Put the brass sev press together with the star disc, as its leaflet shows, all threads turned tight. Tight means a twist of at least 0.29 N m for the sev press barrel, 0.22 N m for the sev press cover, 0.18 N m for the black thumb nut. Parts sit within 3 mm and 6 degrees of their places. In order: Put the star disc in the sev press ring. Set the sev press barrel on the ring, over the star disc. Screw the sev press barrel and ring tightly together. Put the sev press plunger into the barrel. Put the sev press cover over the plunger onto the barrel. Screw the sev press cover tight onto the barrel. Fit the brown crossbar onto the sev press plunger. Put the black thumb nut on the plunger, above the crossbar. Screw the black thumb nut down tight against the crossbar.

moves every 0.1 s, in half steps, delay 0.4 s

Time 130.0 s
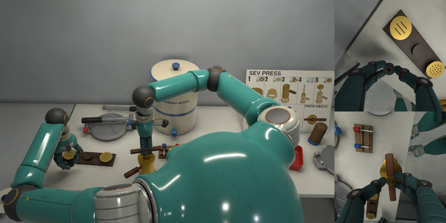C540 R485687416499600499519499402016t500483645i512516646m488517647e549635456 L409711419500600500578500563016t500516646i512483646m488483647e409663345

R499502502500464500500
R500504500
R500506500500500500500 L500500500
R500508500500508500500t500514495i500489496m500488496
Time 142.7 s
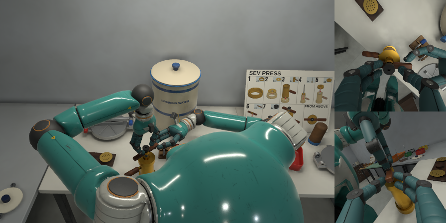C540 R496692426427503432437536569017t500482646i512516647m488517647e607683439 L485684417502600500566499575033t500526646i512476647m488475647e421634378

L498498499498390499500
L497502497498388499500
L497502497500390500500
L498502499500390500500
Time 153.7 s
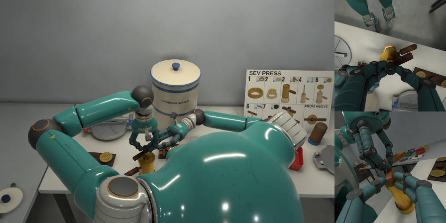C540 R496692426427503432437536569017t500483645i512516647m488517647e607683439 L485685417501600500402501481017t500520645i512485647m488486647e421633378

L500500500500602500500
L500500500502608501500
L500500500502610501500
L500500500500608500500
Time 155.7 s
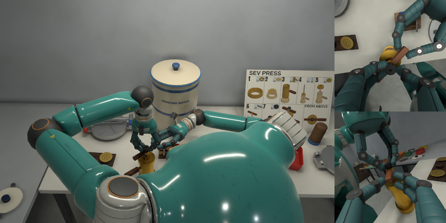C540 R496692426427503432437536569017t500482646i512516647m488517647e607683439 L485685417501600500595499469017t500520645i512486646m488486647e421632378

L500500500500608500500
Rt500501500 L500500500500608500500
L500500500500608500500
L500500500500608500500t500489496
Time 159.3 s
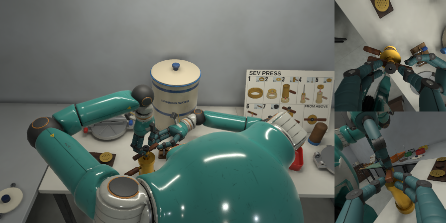C540 R496692426427503432437536569017t500482645i512516647m488517647e607683439 L485684417501600500549500587033t500526646i512476647m488476647e421631378

L500502500498390499500
L500502500498388499500
L500502500500388500500
L500502500500390500500
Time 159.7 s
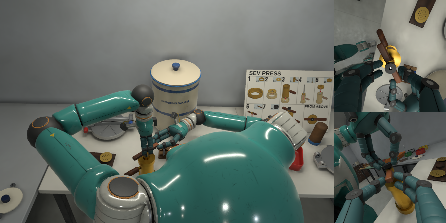C540 R496692426427503432437536569017t500482645i512516647m488517647e607683439 L485684417501600500468501595033t500526646i512476647m488476647e421631378

L500502500498390499500
L500502500498396499500
L500502500500436500500
L500500500500478500500
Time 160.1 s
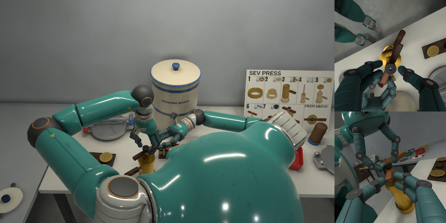C540 R496692426427503432437536569017t500482645i512516647m488517647e607683439 L485685417501600500408501539033t500526646i512476647m488476647e421631378

hold
hold
Lt500496500i500504500m500505500
Lt500495500i500505500m500506500
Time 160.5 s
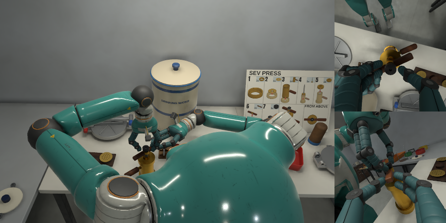C540 R496692426427503432437536569017t500482645i512516647m488517647e607683439 L485685417501600500402501481033t500526646i512476647m488476647e421632378

Lt500495500i500505500
Lt500495500i500505500m500506500
Lt500499500i500505500m500506500
Li500505500m500506500
Li500505500m500501500
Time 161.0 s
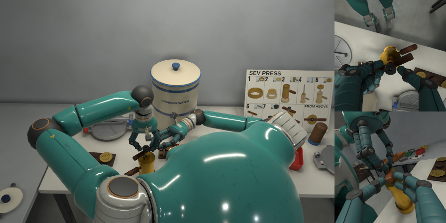C540 R496692426427503432437536569017t500482645i512516647m488517647e607683439 L485685417502600499402502480027t500523646i512478647m488479647e421632378

Li500505500
Lt500496499i500502499m500504499
Lt500491497i500505498m500508497
L500502500500502500500t500487495i500507496m500511496
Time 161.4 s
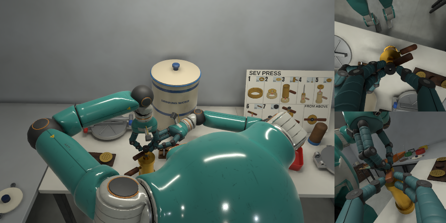C540 R496692426427503432437536569017t500482645i512516647m488517647e607683439 L485685417502600499402502480020t500521646i512484647m488485647e421632378

L500500500500516500500t500488496i500508497
L500500500500534500500
L500500500502554501500
L500500500502574501500
L500500500500592500500
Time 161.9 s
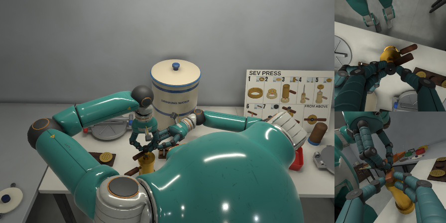C540 R496692426427503432437536569017t500482645i512516647m488517647e607683439 L485685417502600499402502482017t500520645i512486646m488486647e421632378

L500500500500602500500
L500500500500608500500
L500500500502608501500
L500500500502608501500
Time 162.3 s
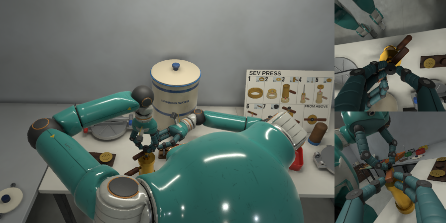C540 R496692426427503432437536569017t500482645i512516647m488517647e607683439 L485685417501600500404501529017t500520645i512486646m488486647e421632378

L500500500500608500500
Rt500500501 L500500500500608500500
L502500501502608501500
L502500501502608501500
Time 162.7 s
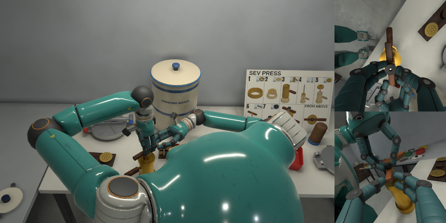C540 R496692426427503432437536569017t500482645i512516647m488517647e607683439 L485685417501600500455501589017t500520645i512486646m488486647e421632378

Rt500501500 L500500500500608500500
L500500500500608500500
L500500500500608500500
Rt500501499 L500500500502608501500
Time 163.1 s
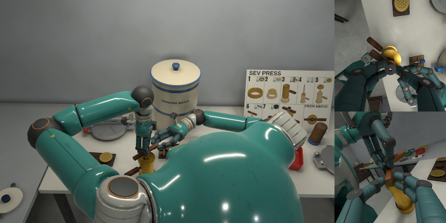C540 R496692426427503432437536569017t500482646i512516647m488517647e607683439 L485685417501600500534500594017t500520645i512486646m488486647e421632378

L500500500502608501500
L501500498500608500500
L501500498500608500500
L500500500500608500500
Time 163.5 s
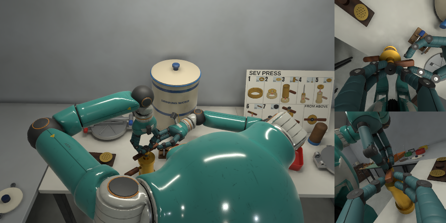C540 R496692426427503432437536569017t500482646i512516647m488517647e607683439 L485685417501600500595499530017t500520645i512486646m488486647e421632378

L500502500500608500500
L500502500500608500500
L500500500500608500500
L500500500500608500500
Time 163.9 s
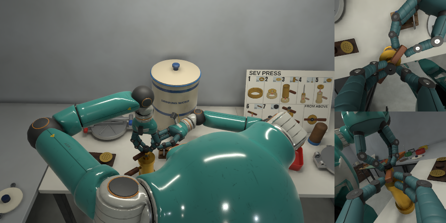C540 R496692426427503432437536569017t500482646i512516647m488517647e607683439 L485685417501600500592499460017t500520645i512486646m488486647e421632378

Rt500501500 L500500500500608500500
L500500500500608500500
L500500500502608501500
L500500500502608501500
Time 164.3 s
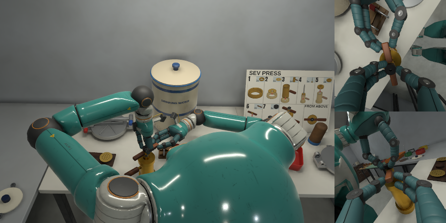C540 R496693426427503432437536569017t500482645i512516647m488517647e607683439 L485685417501600500533499406017t500520645i512486646m488486647e421632378

L500500500500600500500
L500502500500562500500
L500500500500522500500
Rt500501499
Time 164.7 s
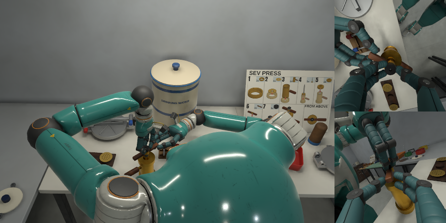C540 R496692426427503432437536569017t500482646i512516647m488517647e607683439 L485685417501600500454501411017t500520645i512486646m488486647e421632378

hold
Lt500492497i500506498m500507498
L500500500500496500500t500497499i500502499m500502499
L500500500500492500500t500501500i500499500m500499500
